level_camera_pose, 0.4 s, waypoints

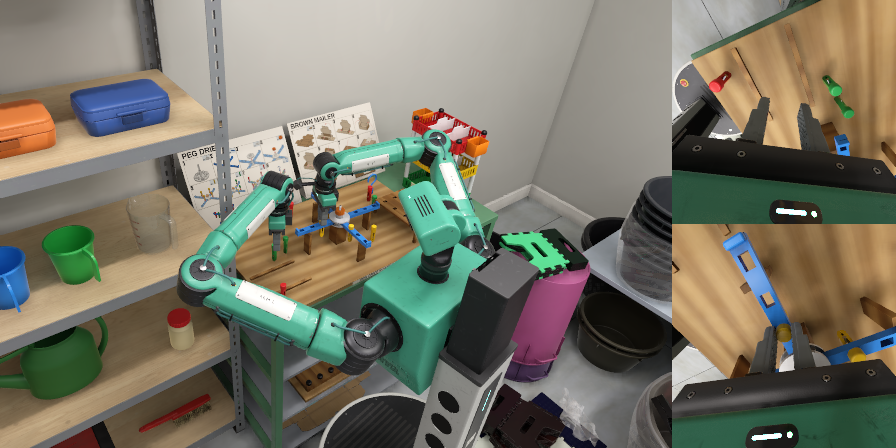R 28 1036 1413, -1 100 1, -33 -1 94, 17. L -108 1003 1237, 0 100 3, -10 -3 99, 33. Base. Camera 1166, 4 60 80, 100 -7 0
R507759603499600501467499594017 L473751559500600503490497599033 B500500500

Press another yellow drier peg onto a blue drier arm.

R507760603500600501467499594000 L473751560500600503490497599033
